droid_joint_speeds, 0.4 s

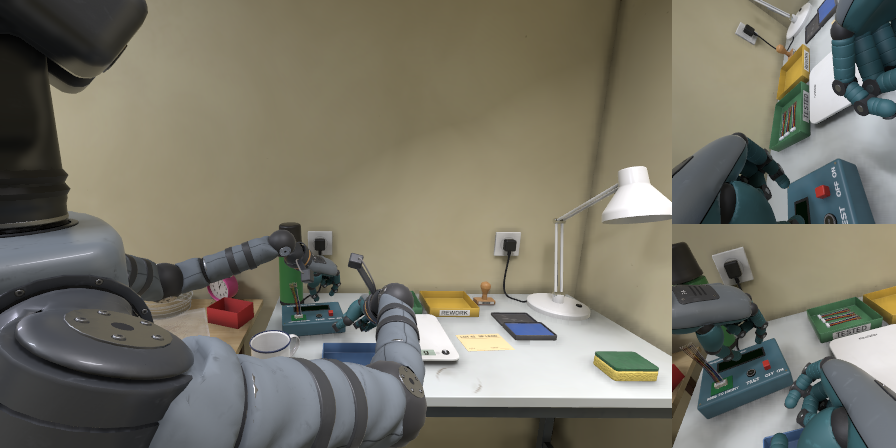R joints 61 8 -57 54 -96 47 -159, 557 114 93, -30 68 -67, 94 35 -6, 14, tips 17 26 107, 17 68 108, 6 43 74, -10 40 66, -21 39 60. L joints 53 35 -42 82 29 -65 7, 623 236 105, 24 28 -93, -94 31 -15, 17, tips 15 -24 124, 15 -69 125, 6 -43 74, -10 -40 66, -21 -39 59. Torso joints 641. Camera 54 -381 471, 69 70 -20, 71 -70 0

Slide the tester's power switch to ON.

[0.00, 0.00, 0.00, 0.00, 0.00, 0.00, 0.00, 0.85, 0.000, 0.000, 0.000, 0.000, 0.000, 0.000, 0.000, 0.000, 0.000, 0.000, 0.000, 0.000, 0.000, 0.000, 0.000, 0.14, -0.10, -0.21, -0.30, 0.19, 0.18, -0.68, 0.82, 0.000, 0.000, 0.000, 0.000, 0.000, 0.000, 0.000, 0.000, 0.000, 0.000, 0.000, 0.000, 0.000, 0.000, 0.000, 0.000]
